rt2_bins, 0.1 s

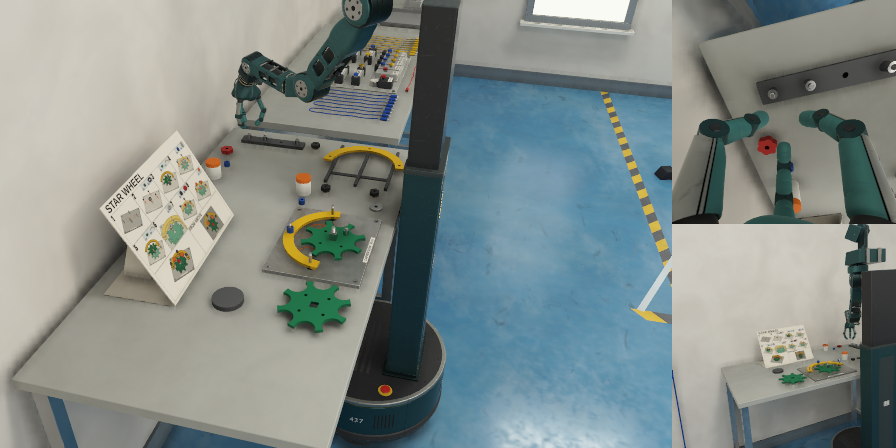R 536 -275 92, -1 0 -100, -74 67 1, 42, tips 0 -30 153, 25 15 153, -25 15 153. Base. Camera -228 1664 1053, 18 -81 -56, -97 -23 2

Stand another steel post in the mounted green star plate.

0 130 123 123 128 128 128 183 128 128 128 128 128 128 128 128 128 128 128 128
